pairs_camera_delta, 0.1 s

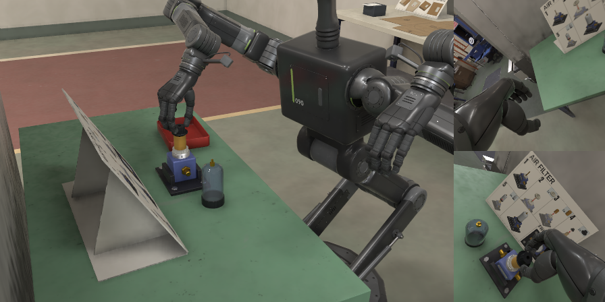R -122 -67 1216, 0 89 46, -68 34 -65, 30, tips 15 24 124, 24 69 125, 6 69 125, -10 40 66, -21 39 59. L 298 17 870, 0 89 46, 82 -26 51, 52, tips 15 -13 124, 21 -80 125, 4 -80 125, -12 -81 122, -28 -83 109. Base. Camera 652, 0 -89 -45

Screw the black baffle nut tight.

R: position x=-1 y=+0 z=-1 rotation rx=-0.6 ry=-16.8 rz=-8.9 grip=-7 thumb thumb_x=+0 thumb_y=+4 thumb_z=+0 index index_x=+0 index_y=-4 index_z=+0 middle middle_x=+0 middle_y=-4 middle_z=+0 ring ring_x=+0 ring_y=+0 ring_z=-1 little little_x=+0 little_y=+0 little_z=+0 | L: position x=+0 y=+0 z=+0 rotation rx=-0.1 ry=+0.0 rz=-0.1 grip=+1 thumb thumb_x=+1 thumb_y=+0 thumb_z=+0 index index_x=+0 index_y=+0 index_z=+0 middle middle_x=+0 middle_y=+0 middle_z=+0 ring ring_x=+0 ring_y=+1 ring_z=+0 | base forward=+0 left=+0 turn_left=+0.0
